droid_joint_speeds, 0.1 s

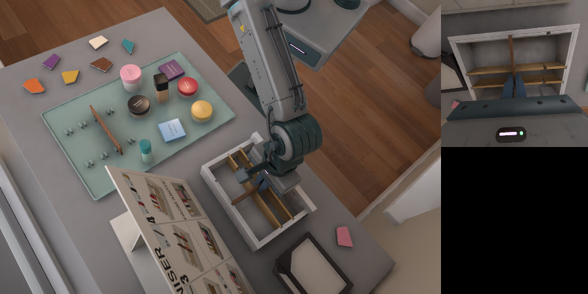R joints 4 66 58 83 -60 63 -97, 588 288 58, 1 1 -100, -31 -95 -1, 4. Torso joints 530. Camera 904 290 721, -44 -18 -88, -60 78 14

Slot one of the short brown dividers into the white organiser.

[-0.02, 0.03, -0.03, 0.00, -0.02, -0.04, 0.01, 1.00, 0.000]
